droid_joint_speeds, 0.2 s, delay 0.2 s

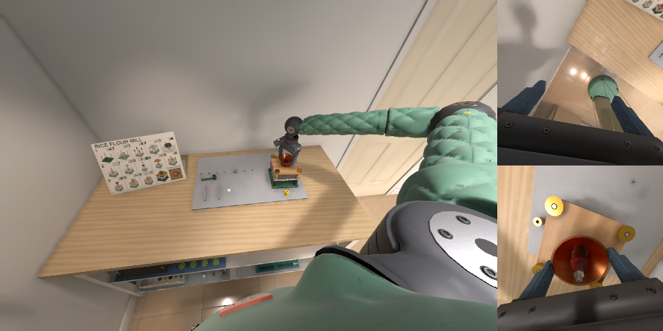R joints 82 76 -104 107 -98 70 112, 656 -532 183, 0 1 -100, 98 19 0, 87. L joints -2 112 14 112 115 -92 25, 589 555 633, 0 0 -100, 0 -100 0, 110. Torso joints 911. Base. Head -26 45. Camera 134 -36 813, 63 -31 -71, -44 -90 0

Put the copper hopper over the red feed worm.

[-0.03, -0.02, -0.01, -0.02, -0.01, -0.02, 0.00, 0.09, 0.00, 0.00, 0.00, 0.00, 0.00, 0.00, 0.00, 0.00, 0.000, 0.000, 0.000, 0.00, 0.00, 0.00]
